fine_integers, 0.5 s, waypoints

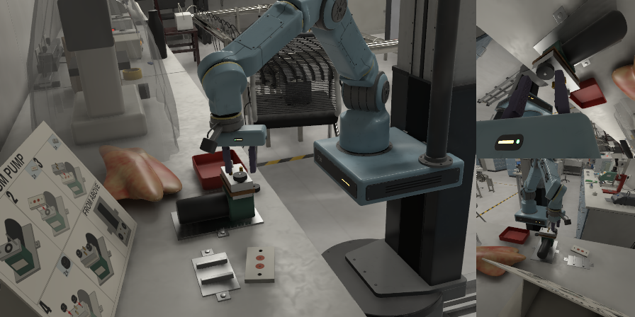R 552 347 135, -1 1 -100, 91 -41 -1, 40. Camera 754 1292 570, -21 -89 -40, -96 26 -8
55229,34711,13494,-26283,-17026,88,4010

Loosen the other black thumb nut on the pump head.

54213,33602,12805,-31085,-4213,131,4009
